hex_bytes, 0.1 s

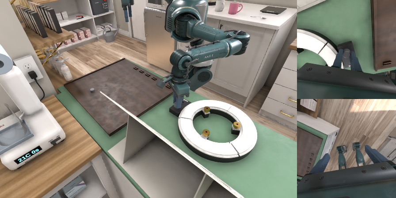R -154 325 1251, 0 100 0, 11 0 99, 110. L 99 503 551, -1 100 -1, -24 0 97, 23. Base. Camera 559, -3 65 76, 100 5 0

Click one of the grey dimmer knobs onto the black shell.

800800800800800800000800800829800800800FFF800800800
